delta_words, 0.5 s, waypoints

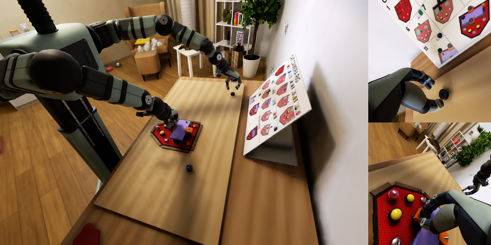R -119 523 578, -1 100 -1, 38 1 93, 17, tips 12 25 104, 20 54 105, 5 56 104, -8 34 52. L 215 526 853, 0 100 0, -100 0 -2, 34, tips 12 -16 105, 20 -63 105, 6 -62 106, -8 -34 55. Base. Camera 590, -8 66 75, 99 11 0

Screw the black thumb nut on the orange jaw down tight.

R left 1 up 1 away 1 cw 59 close 15t503515495i498491498m500492498r500501497 L away 1 close 1t500500500i500500500m500500500r500500500 B500500500
